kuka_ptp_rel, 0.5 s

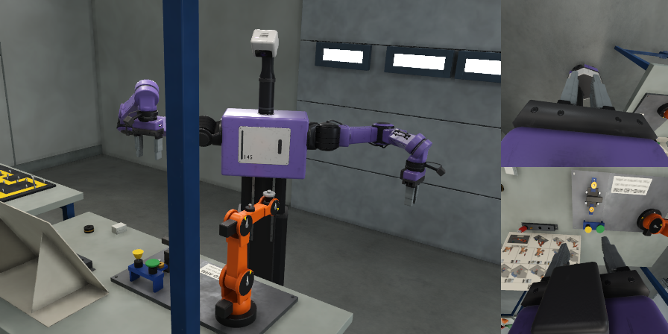R joints 157 86 55 118 -2 -158 -60, 361 -389 458, 0 0 -100, 29 96 0, 62. L joints 96 128 91 123 -50 -118 -90, 247 549 290, 0 -1 -100, 82 -57 0, 26. Torso joints 822. Base. Camera 1898 47 925, -95 -5 -31, -6 100 3

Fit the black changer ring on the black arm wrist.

R: PTP_REL {A1 -0.26, A2 -0.16, A3 0.08, A4 -0.08, A5 -0.58, A6 0.68, A7 -0.59}
L: PTP_REL {A1 -0.03, A2 0.00, A3 0.06, A4 -0.01, A5 0.03, A6 -0.05, A7 0.01}
SET_base({forward -0.2, left 0.0, turn_left -1.53})
